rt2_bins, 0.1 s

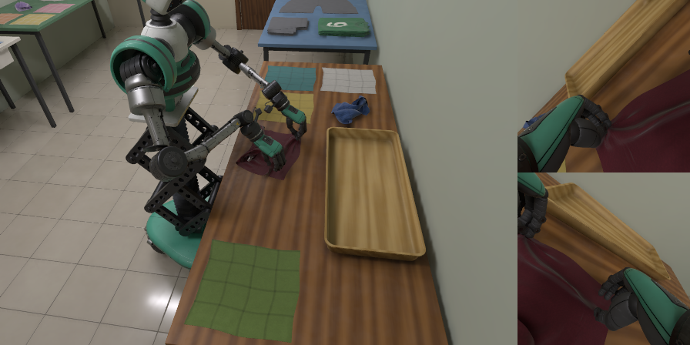R 426 -126 813, 3 0 -100, 98 -21 3, 22, tips 15 28 124, 21 65 125, 4 66 125, -13 66 122, -27 68 110. L 494 67 813, 3 0 -100, -98 18 -3, 0, tips 16 -53 119, 24 -56 125, 4 -51 122, -13 -51 122, -28 -53 109. Base. Camera 566 -1150 1680, -14 74 -66, 99 16 -3

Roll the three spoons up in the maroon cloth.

0 127 128 128 128 128 128 171 128 124 128 129 131 128 128 131 128 128 131 128 128 131 128 128 128 128 128 128 128 255 128 128 128 128 128 128 128 128 128 128 128 128 128 128 128 128 128 128
